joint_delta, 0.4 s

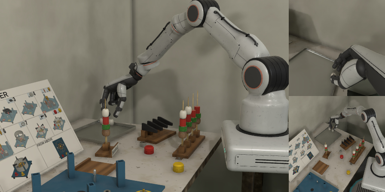R joints 49 51 75 -113 -47 131, 657 -435 64, 12 32 -94, 94 -34 0, 24, tips 21 43 177, 33 89 178, 9 89 178, -14 57 93, -31 55 85. Torso joints 530. Base. Camera 278 1291 522, 13 -97 -21, -99 -13 0

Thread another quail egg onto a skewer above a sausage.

R500523498517514469499t500500500i500500500m500500500l500500500 B500500500
